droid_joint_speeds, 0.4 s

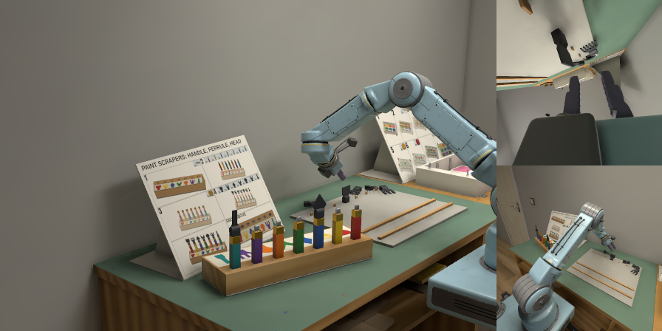R joints 8 52 20 80 -92 88 -64, 670 -109 948, 1 -73 -68, 97 -14 17, 30. Torso joints 519. Base. Camera -519 1579 1526, 66 -70 -26, -73 -69 0

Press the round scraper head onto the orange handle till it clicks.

[0.29, 0.15, -0.12, -0.01, -0.24, -0.21, -0.40, 0.58, 0.000, 0.000, 0.000, 0.000]
